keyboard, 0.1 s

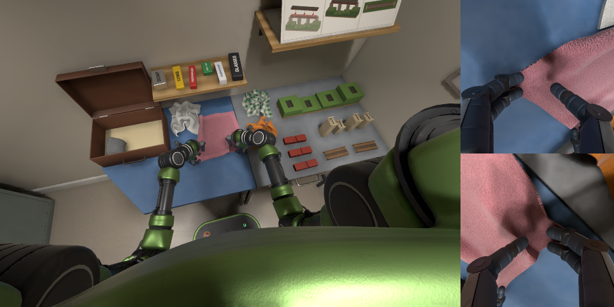R 20 846 420, -23 96 14, 82 27 -50, 25, tips 0 -21 145, 12 21 145, -12 21 146. L -149 843 376, 15 96 24, 50 -28 82, 37, tips 0 27 146, 12 -27 147, -12 -27 147. Base. Camera 869, 0 91 41, 100 0 0

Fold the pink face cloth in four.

R> z2 L> a4 s1 z4 index 0 1 0
